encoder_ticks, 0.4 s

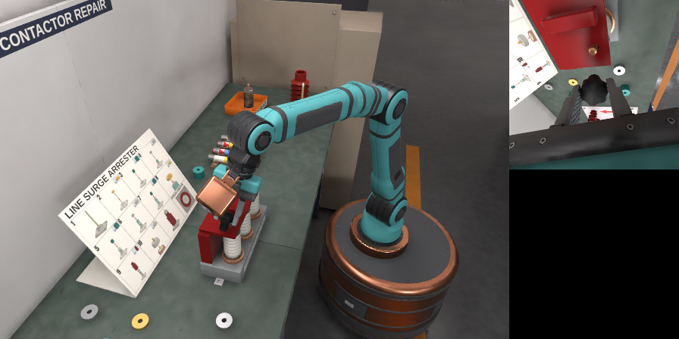R joints -39 16 68 0 75 -36, 704 523 231, 28 23 -93, -94 28 -21, 36. Camera 642 1196 878, -1 -80 -60, -100 2 -1
1603,2227,2823,2049,2899,1637,36

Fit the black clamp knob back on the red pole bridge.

1666,2258,2730,2049,3113,1445,26
